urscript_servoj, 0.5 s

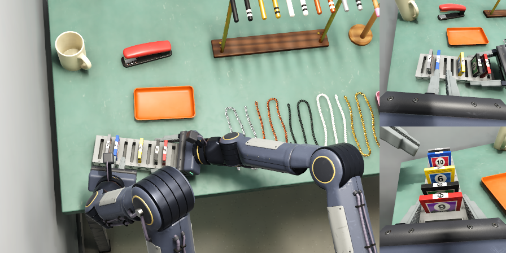R joints -20 78 13 74 72 25 48, 501 270 29, 6 87 -49, 100 -7 0, 77. L joints -15 33 -63 127 115 45 36, 454 371 103, 74 -5 -67, -7 -100 0, 12. Torso joints 500. Camera -76 258 1624, 39 -4 -92, 2 -100 5
servoj([-0.3444, 1.3636, 0.2185, 1.2938, 1.2508, 0.4402, 0.8374]) # right
rq_move(76) # right
servoj([-0.2692, 0.5715, -1.1034, 2.2211, 2.0093, 0.7892, 0.6250]) # left
rq_move(228) # left
set_torso([0.500])

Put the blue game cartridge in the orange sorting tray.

servoj([-0.3302, 1.3913, 0.2276, 1.2801, 1.2553, 0.4395, 0.8108]) # right
rq_move(98) # right
servoj([-0.1804, 0.6619, -1.0497, 2.1629, 2.0465, 0.8431, 0.6211]) # left
